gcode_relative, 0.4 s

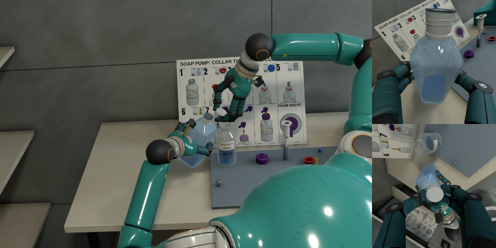R 518 -169 1047, 43 25 -87, -90 14 -40, 22, tips 0 -20 145, 12 21 146, -12 18 146. L 588 -139 947, 43 -84 -32, -86 -28 -42, 55, tips 0 38 145, 12 -35 146, -12 -35 146. Base. Camera -578 674 1768, 73 -48 -48, -58 -81 -7

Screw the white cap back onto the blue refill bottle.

T1 G91 G1 X-4.6 Y55.3 Z34.3 A-16.7 B12.2 C36.5 S7.3
T2 G91 G1 X-48.6 Y35.3 Z-9.0 A-5.4 B17.4 C-0.6 S40.5
